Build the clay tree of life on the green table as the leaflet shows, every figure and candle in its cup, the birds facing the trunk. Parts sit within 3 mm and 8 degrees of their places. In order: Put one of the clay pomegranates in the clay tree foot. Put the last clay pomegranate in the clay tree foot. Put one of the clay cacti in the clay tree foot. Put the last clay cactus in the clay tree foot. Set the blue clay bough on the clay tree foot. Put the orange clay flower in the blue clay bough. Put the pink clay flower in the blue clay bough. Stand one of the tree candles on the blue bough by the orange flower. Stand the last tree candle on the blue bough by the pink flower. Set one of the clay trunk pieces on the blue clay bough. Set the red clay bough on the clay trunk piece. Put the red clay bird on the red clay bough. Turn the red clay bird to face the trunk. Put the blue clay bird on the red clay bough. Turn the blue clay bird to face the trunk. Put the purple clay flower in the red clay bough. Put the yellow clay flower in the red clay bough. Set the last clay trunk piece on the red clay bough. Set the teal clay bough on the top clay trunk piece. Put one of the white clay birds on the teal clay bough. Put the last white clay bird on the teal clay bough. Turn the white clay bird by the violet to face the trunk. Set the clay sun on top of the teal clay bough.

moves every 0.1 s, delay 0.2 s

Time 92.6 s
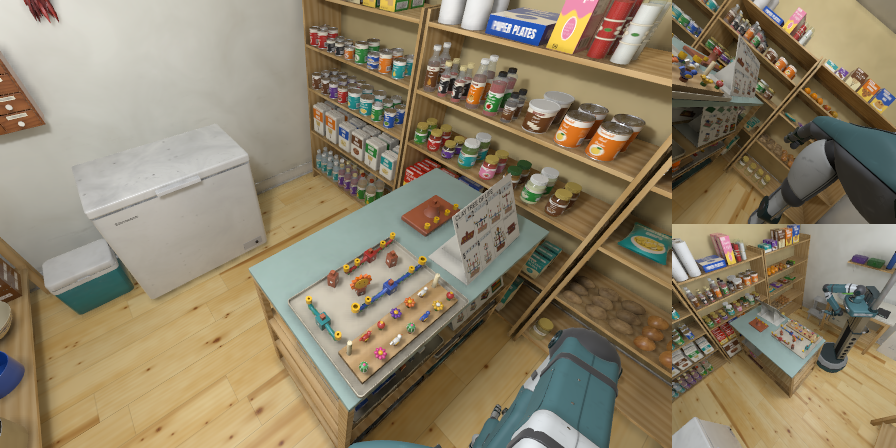C545 R600740300531588535566453559096t515488623i521606624m504606625e612644306 E513544

hold
Rm500498500
Ri498500500m500481499
Ri496500500m500456485
Ri495500500m501444462
Ri496500500m502457456
Rm502480467
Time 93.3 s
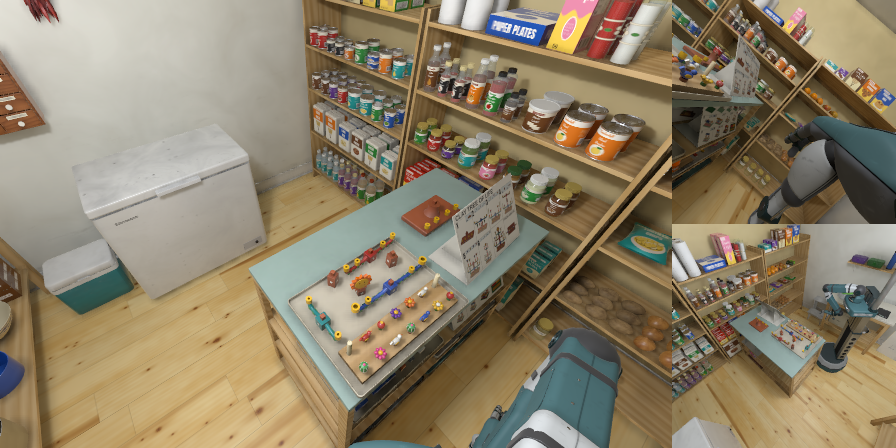C545 R600740300531588535566453559087t515488623i519605624m504575619e612644306 E513544

hold
Rm501498493
Rt500501501i500498501m500500495
R500496506500498501500t500511501i500483501
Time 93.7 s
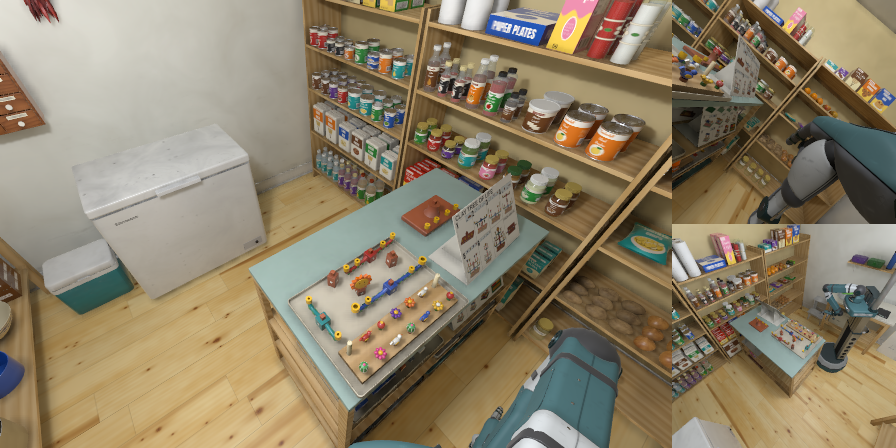C545 R600740300531588535566453559071t515488623i516605624m506544579e612644306 E513544

R501490515499496502500t500512501i500484501
R502484527498494503500t500513501i500487500
R502478536497492503500t500509501i500489500
R502474542496491504500i499487500
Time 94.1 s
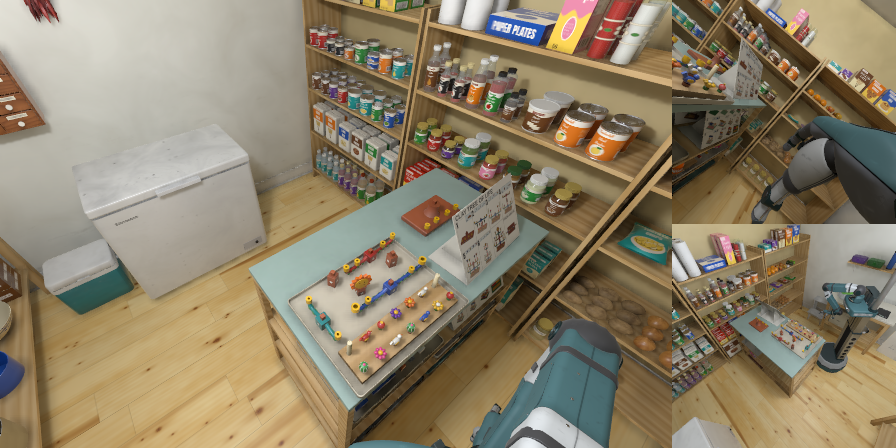C545 R600738305529589536565455561055t515496624i516590625m506544574e611640308 E513544

R501472546496491504500t500503498
R501471547496492505500t500507499i500495500
R501471547495493505500t500510500i500498500
R501471548495493504500t500511500
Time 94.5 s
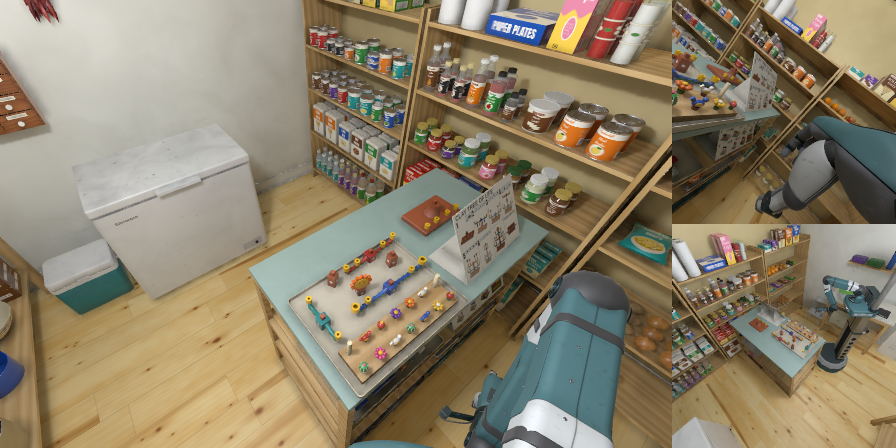C545 R601727322519592534558462572040t515505625i515577625m506544574e603615316 E513544

R501471548496494504500t500503500i500494499
R501471547495495504500t501515498i502481496m500500498
R501471547495495504500t500502500i500497500m500499500
R501471548495495504500t501517497i502488498m500500498
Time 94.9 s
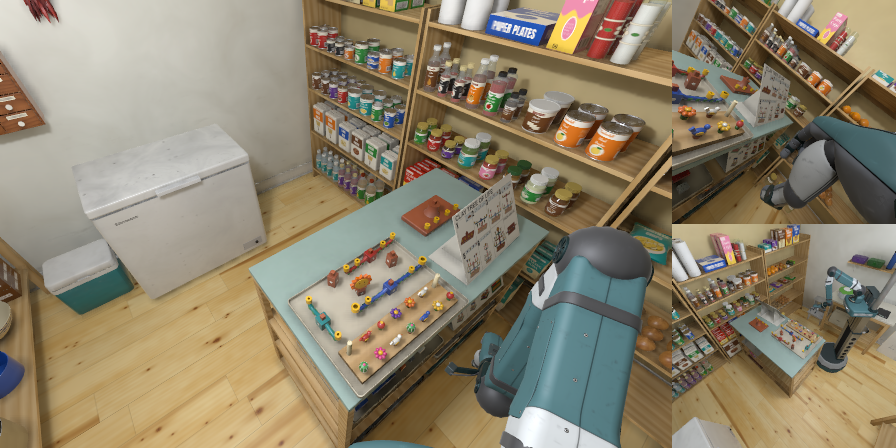C545 R601715342510595529554470579029t515514625i515574625m506544574e592589314 E513544

R501471548495496504500t499497501i499511502m500500501
R501472547495496503500i499509501
R500472547495496503500t499492501
R501471547495497503500
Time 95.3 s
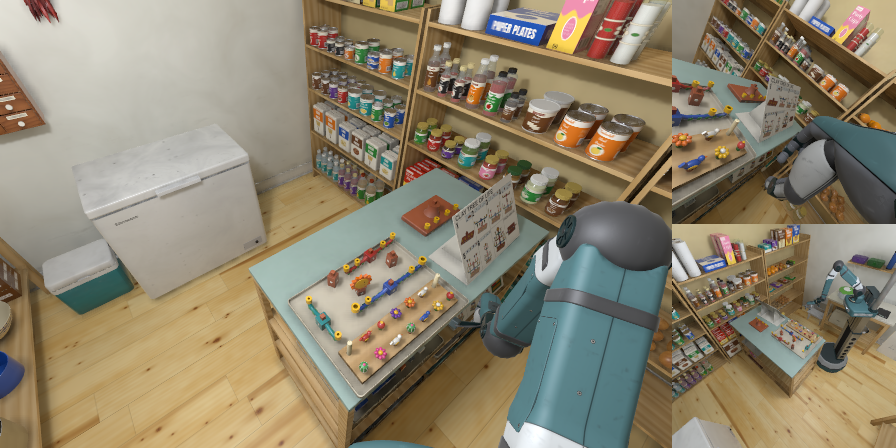C545 R602705360504597523550478584013t516526623i517565624m506543573e582573309 E513544

R501471548495497503500
R501472547495498503500
R501472548495498503500
R501473545495498503500
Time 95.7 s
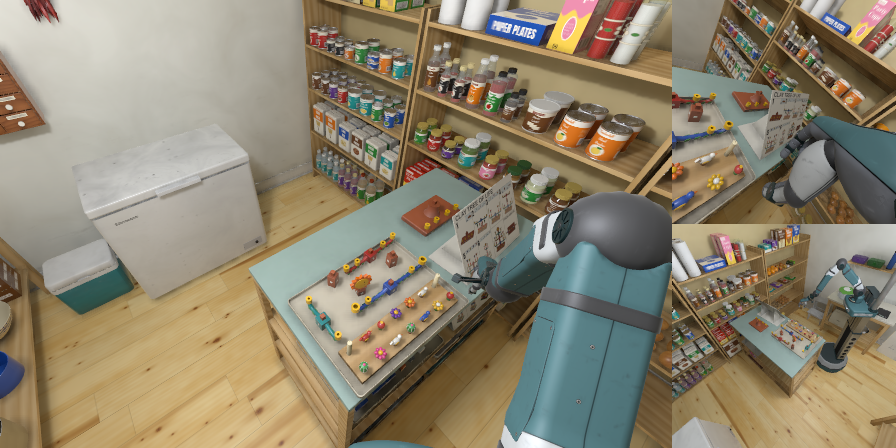C545 R602691382498599514546488588026t515518624i515576625m506544574e577567306 E513544

R501475542495498503500
R500479535496499502500
R500485526497499501500
R500489518
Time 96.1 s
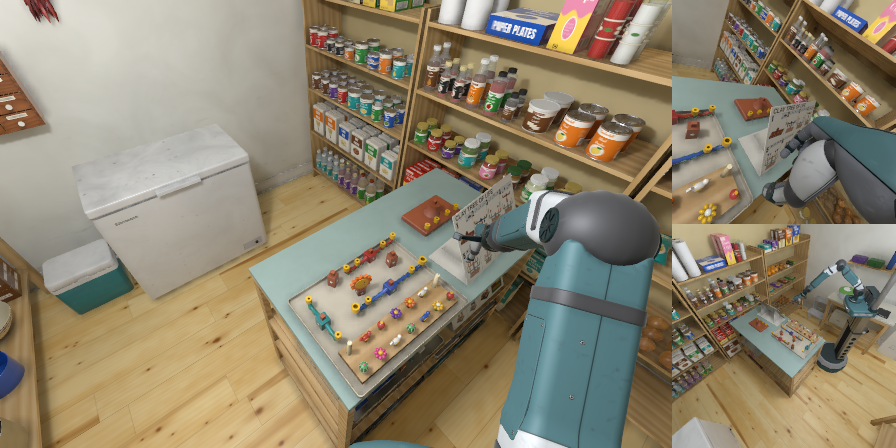C545 R603680400494600507544497590026t515518624i515576625m506544574e575569308 E513544

R500493512499500501500
R500495508
R500497505
hold
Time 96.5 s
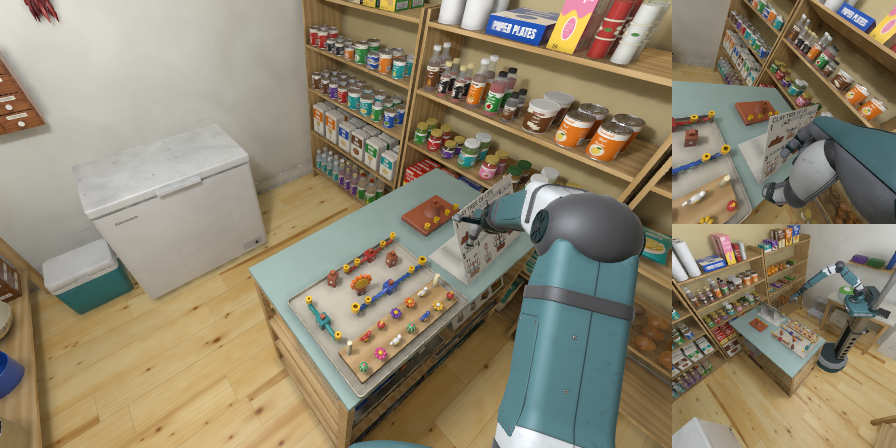C545 R603676407492600504543500590027t515518624i515576625m506544574e574572310 E513544

hold
R500500500
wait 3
R500501500
R500504500e500505500
R500509500e500510500
